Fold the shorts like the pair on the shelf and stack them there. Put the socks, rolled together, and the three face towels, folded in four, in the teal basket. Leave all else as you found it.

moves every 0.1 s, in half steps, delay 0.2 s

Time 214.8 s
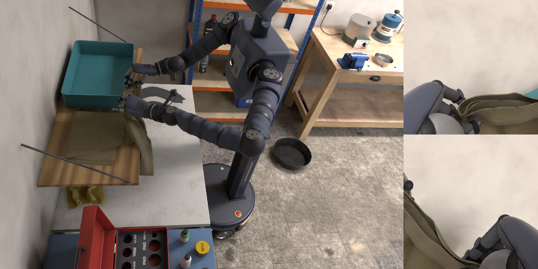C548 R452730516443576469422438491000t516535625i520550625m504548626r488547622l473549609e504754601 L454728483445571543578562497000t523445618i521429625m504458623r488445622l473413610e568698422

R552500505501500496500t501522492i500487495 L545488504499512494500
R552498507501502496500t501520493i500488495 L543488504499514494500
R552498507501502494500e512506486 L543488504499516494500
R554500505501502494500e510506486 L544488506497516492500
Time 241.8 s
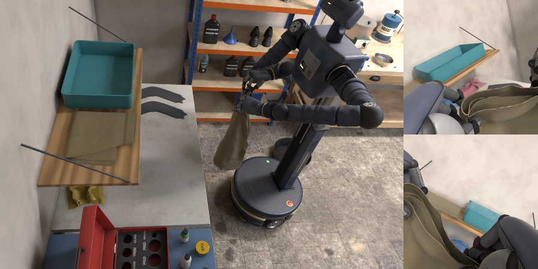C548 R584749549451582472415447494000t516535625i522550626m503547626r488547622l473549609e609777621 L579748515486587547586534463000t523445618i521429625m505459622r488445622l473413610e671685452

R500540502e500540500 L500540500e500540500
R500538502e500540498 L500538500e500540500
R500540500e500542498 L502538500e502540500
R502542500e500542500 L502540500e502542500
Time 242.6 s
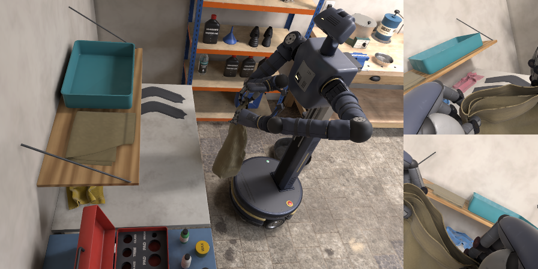C548 R584767549451582472415447494000t516535625i522550626m503547626r488547622l473549609e610795621 L578766515486587547586534463000t523445618i521429625m505459622r488445622l473413610e671703452

R500540500e500540500 L500538500e502540500
R500542500e500540500 L502540500e502540500
R502540502e500540500 L502538500e502540500
R502538502e500540498 L500536500e502538500
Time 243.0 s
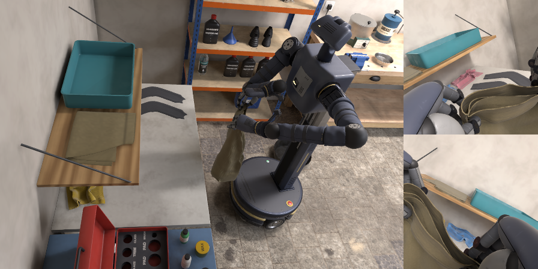C548 R584776549451582472415447494000t516535625i522550626m503547626r488547622l473549609e610803621 L578774516486587547586534463000t523445618i521429625m505459622r488445622l473413610e671712452

R500538500e500540498 L500536500e500540500
R500540500e500540500 L500540500e500540500
R500540500e500540500 L500540500e500540500
R500538502e500540500 L500538500e500540500
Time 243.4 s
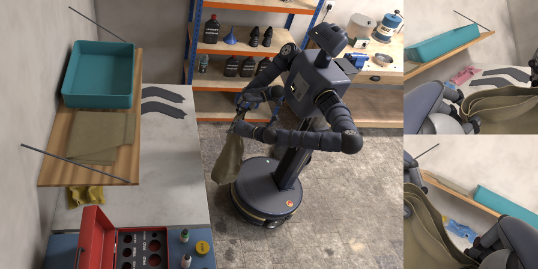C548 R584784549451582472415447494000t516535625i522550626m503547626r488547622l473549609e610812621 L578783516486587547586534463000t523445618i521429625m505459622r488445622l473413610e671720452

R500540502e500540500 L500538502e502540500
R502540502e500540498 L502538502e502540500
R502540500e500540498 L502538500e502540500
R500538500e500540498 L500538500e500540500
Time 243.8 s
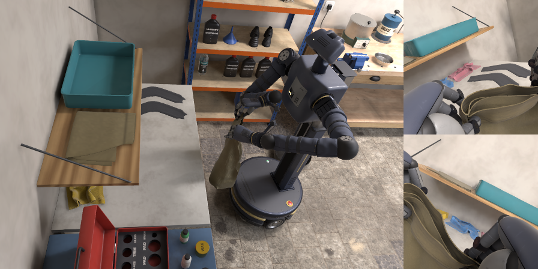C548 R584793549451582472415447494000t516535625i522550626m503547626r488547622l473549609e610821621 L578792516486587547586534463000t523445618i521429625m505459622r488445622l473413610e671729452

R500538500e498540498 L500538500e500538500
R500534502e497538494 L500532500e502536502
R500524502e494532491 L500524500e504530501
R502516500e497520494 L500514500e502520502
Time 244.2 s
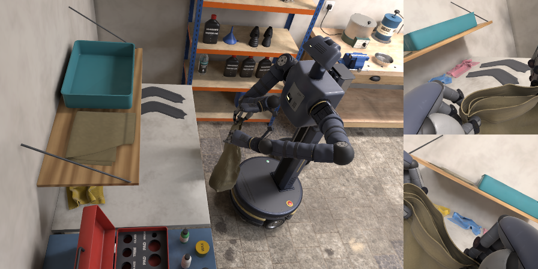C548 R584802549451582472415447494000t516535625i522550626m503547626r488547622l473549609e609829621 L578800516486587547586534463000t523445618i521429625m505459622r488445622l473413610e671737452

Re500508498 L502506500
hold
hold
R500502502 L500500502
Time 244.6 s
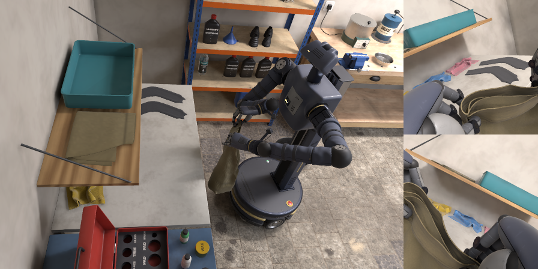C548 R584804549450582472415447494000t516535625i522550626m503547626r488547622l473549609e609832620 L578803515486587547586534463000t523445618i521429625m505459622r488445622l473413610e672740452

hold
hold
hold
hold
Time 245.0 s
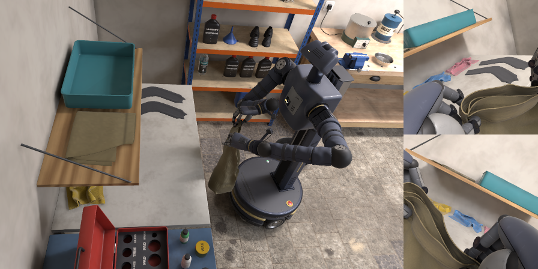C548 R584805549451582472415447494000t516535625i522550626m503547626r488547622l473549609e609832620 L578803516486587547586534463000t523445618i521429625m505459622r488445622l473413610e672740452

hold
hold
hold
hold
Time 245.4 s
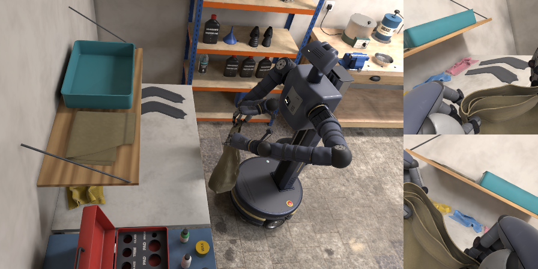C548 R584805549451582472415447494000t516535625i522550626m503547626r488547622l473549609e609832620 L578803516486587547586534463000t523445618i521429625m505459622r488445622l473413610e672740452

hold
hold
hold
hold
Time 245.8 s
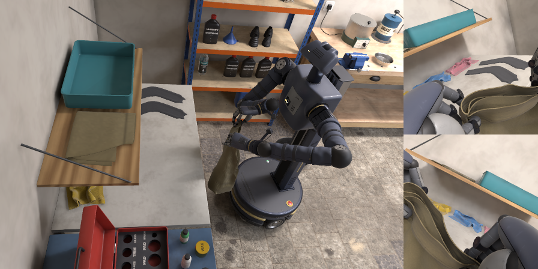C548 R584805549451582472415447494000t516535625i522550626m503547626r488547622l473549609e609832620 L578803516486587547586534463000t523445618i521429625m505459622r488445622l473413610e672740452

hold
hold
hold
hold
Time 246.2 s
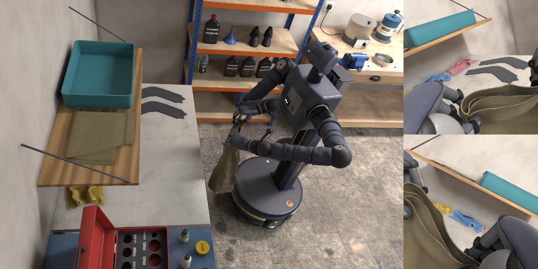C548 R584805549451582472415447494000t516535625i522550626m503547626r488547622l473549609e609832620 L578803516486587547586534463000t523445618i521429625m505459622r488445622l473413610e672740452

hold
hold
hold
hold
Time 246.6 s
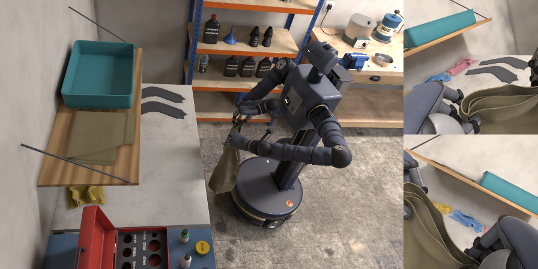C548 R584805549451582472415447494000t516535625i522550626m503547626r488547622l473549609e609832620 L578803516486587547586534463000t523445618i521429625m505459622r488445622l473413610e672740452

hold
hold
hold
hold
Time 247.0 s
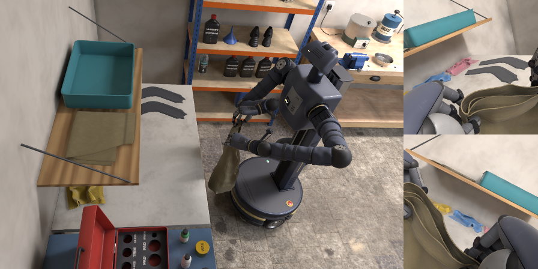C548 R584805549451582472415447494000t516535625i522550626m503547626r488547622l473549609e609832620 L578803516486587547586534463000t523445618i521429625m505459622r488445622l473413610e672740452

hold
hold
hold
hold
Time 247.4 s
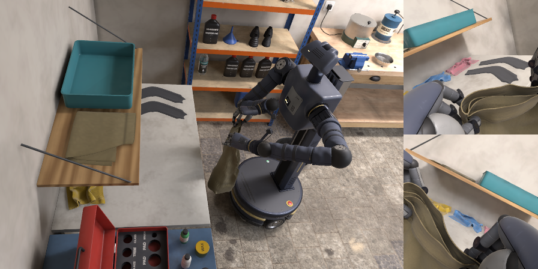C548 R584805549451582472415447494000t516535625i522550626m503547626r488547622l473549609e609832620 L578803516486587547586534463000t523445618i521429625m505459622r488445622l473413610e672740452

hold
hold
hold
hold
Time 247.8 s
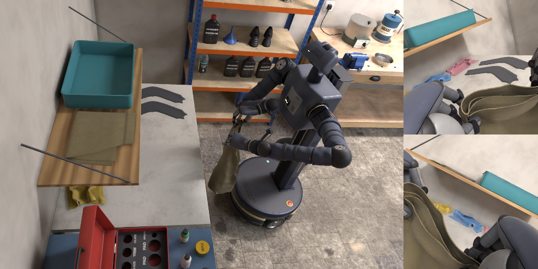C548 R584805549451582472415447494000t516535625i522550626m503547626r488547622l473549609e609832620 L578803516486587547586534463000t523445618i521429625m505459622r488445622l473413610e672740452

hold
hold
L500500500
R498504500 L496504499
R494512499500502500500 L491510497500502500500
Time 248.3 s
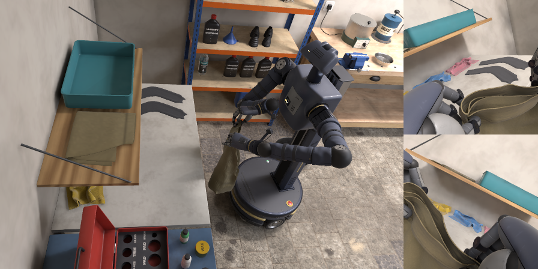C548 R584805549451582472415447494000t516535625i522550626m503547626r488547622l473549609e609832620 L578803516486587547586534463000t523445618i521429625m505459622r488445622l473413610e672740452

R489526496500504498500 L483524497500504498500
R484536493500504498500 L477534496500506498500
R482540491500506498500 L473540497500506498500
R482540491500506498500 L473540497498506498500
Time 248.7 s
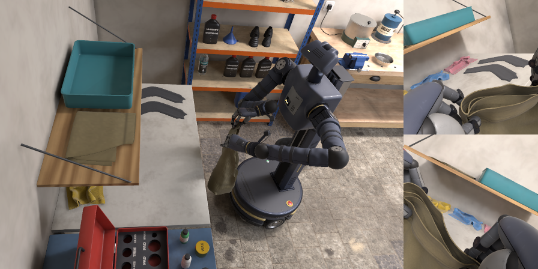C548 R582809548451583473415448496000t516535625i522550626m503547626r488547622l473549609e610834622 L575808515488587547586533460000t523445618i521429625m505459622r488445622l473413610e667744452

R484540491500506498500 L473540495498506498500
R484542493502506498500e506506511 L473538495498506498500
R482540493500506498500e504504509 L473538495499506496500
R482540491500504498500e505506507 L473538497500506498500
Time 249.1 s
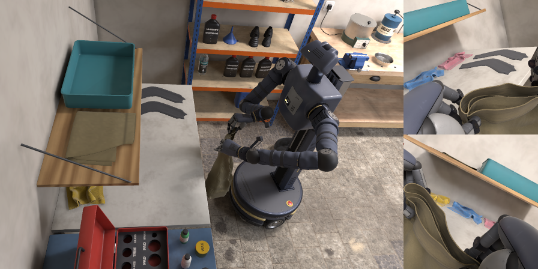C548 R578819546451584476414449500000t516535625i522550626m503547626r488547622l473549609e613836624 L569817514492588546584531456000t523445618i521429625m505459622r488445622l473413610e659750453

R482540491500504498500e509506504 L473540497498504498500
R484540493500506498500e509504503 L473540495498504498500
R484540493499506496500 L473538495498506498500
R482540491499506496500 L473540495500506498500
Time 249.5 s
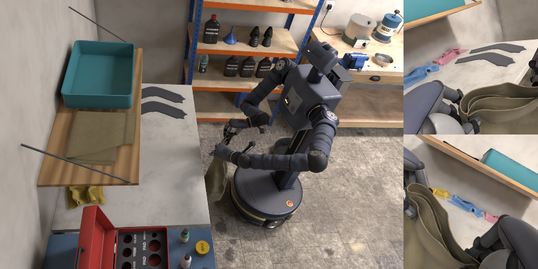C548 R574827544451584477413451504000t516535625i522550626m503547626r488547622l473549609e614837626 L563826513495589546583529452000t523445618i521429625m505459622r488445622l473413610e651756456

R482540491500506498500 L473540497500506498500
R484538493500504498500 L475538496497506496500
R489528494 L481526497
R493516497500502500500 L487514498
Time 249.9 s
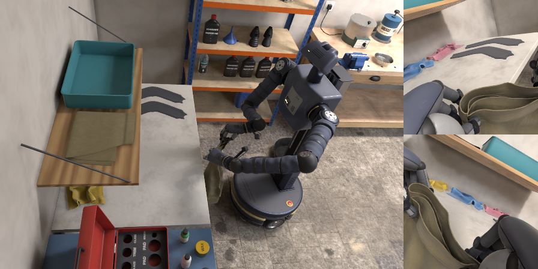C548 R570836542452585479412453507000t516535625i522550626m503547626r488547622l473549609e616838626 L558835512500589545581526448000t524445618i520429625m505459622r488445622l473413610e643762459

L496506499500502500500
R502500500
hold
hold
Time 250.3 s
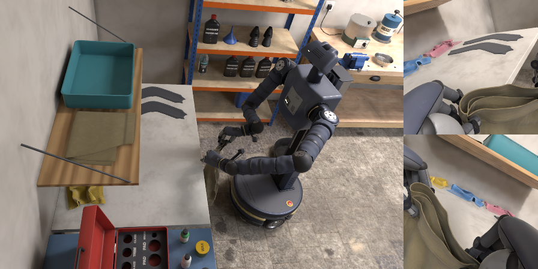C548 R569838542452585480412453508000t516535625i522550626m503547626r488547622l473549609e617838625 L556837511501590545581526447000t524445618i520429625m505459622r488445622l473413610e641764461

hold
hold
hold
hold
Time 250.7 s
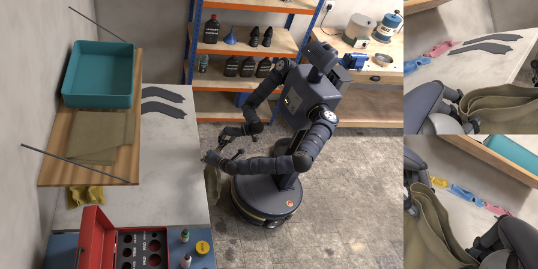C548 R569838542452585480412453508000t516535625i522550626m503547626r488547622l473549609e617838625 L556837512501590545581526447000t524445618i520429625m505459622r488445622l473413610e641764461

hold
hold
hold
R500500500 B505500500
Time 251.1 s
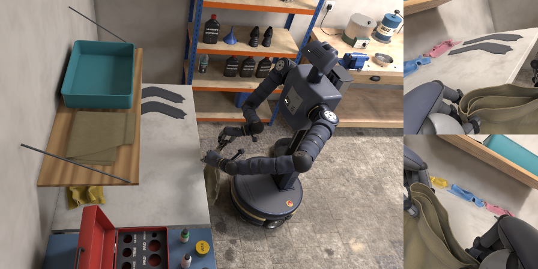C548 R569838542452585480412453508000t516535625i522550626m503547626r488547622l473549609e617838625 L556837512501590545581526447000t524445618i520429625m505459622r488445622l473413610e641764461

B516500500
B531500500
B544500500
B554500501
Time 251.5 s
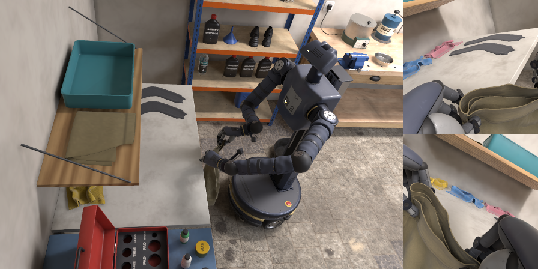C548 R564838540452585480413452508000t516535625i522550626m503547626r488547622l473549609e610838623 L551836510500590544580526447000t524445618i520429625m505459622r488445622l473413610e635764459

L496500499 B559500501
B561500501
B558500500
B551500500
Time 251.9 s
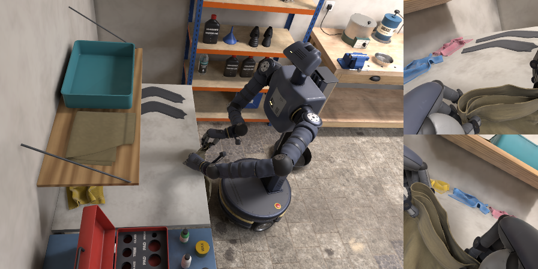C548 R540838532452585480412453508000t516535625i522550626m503547626r488547622l473549609e587838616 L527837502501590544581526447000t524445618i521429625m505460622r488445622l473413610e612764452

B541500500
R504496501500500500500 B528500500
B513500500
R507496503
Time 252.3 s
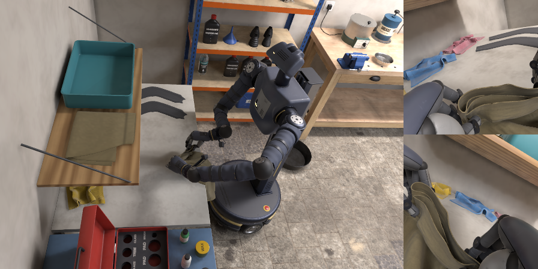C548 R522839527453586480412453508000t516535625i522550626m503547626r488547622l473549609e570838611 L509838497501589545581525447000t524445618i521429625m505460622r488445622l473413610e595764447

hold
hold
hold
hold
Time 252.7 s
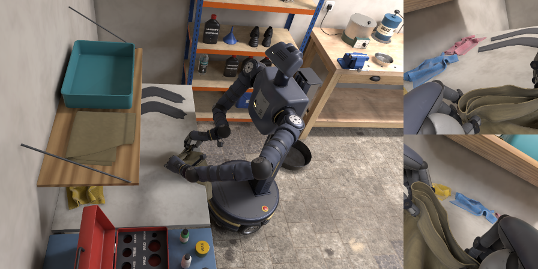C548 R522838527452585480412453508000t516535625i522550626m503547626r488547622l473549609e569838611 L509837497500590544581526447000t524445618i521429625m505460622r488445622l473413610e594764446

hold
hold
hold
hold
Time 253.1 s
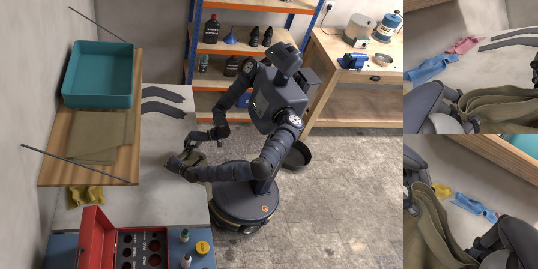C548 R522838527452586480412453508000t516535625i522550626m503547626r488547622l473549609e569838611 L509837497501590544581526447000t524445618i521429625m505460622r488445622l473413610e594764446

hold
hold
hold
hold
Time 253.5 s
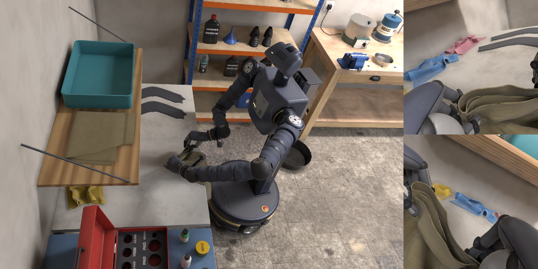C548 R522838527452586480412453508000t516535625i522550626m503547626r488547622l473549609e569838611 L509837497501590544581526447000t524445618i521429625m505460622r488445622l473413610e594764446

hold
hold
hold
B504500500
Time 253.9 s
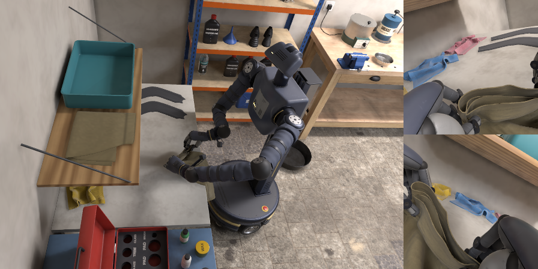C548 R522838527452586480412453508000t516535625i522550626m503547626r488547622l473549609e569838611 L509837497501590544581526447000t524445618i521429625m505460622r488445622l473413610e594764446

B517500500
B532500500
B540500500
B538500500
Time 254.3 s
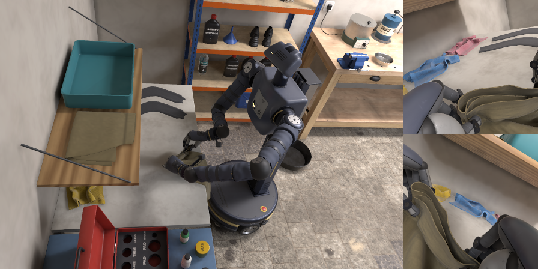C548 R517838526452585480412452508000t516535625i522550626m503547626r488547622l473549609e563838609 L504836495500590544581526447000t524445618i521429625m505460622r488445622l473413610e588764444

B526500501
hold
hold
hold
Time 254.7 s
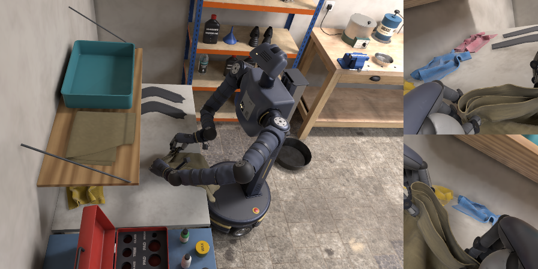C548 R503839521453586480412454508000t516535625i522550626m503547626r488547622l473549609e551838605 L490838491501589545581525447000t524445618i521429625m505460622r488445622l473413610e577764441

hold
hold
L496504499
hold
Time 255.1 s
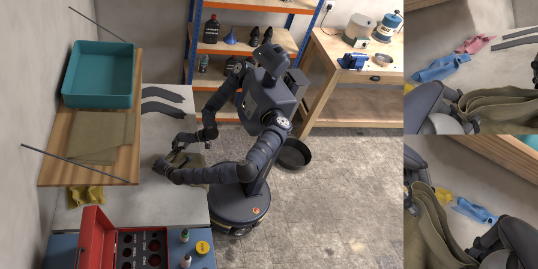C548 R505839522453586480412453508000t516535625i522550626m503547626r488547622l473549609e552838606 L492837491501590545581526447000t524445618i521429625m505460622r488445622l473413610e578764441

hold
hold
hold
hold
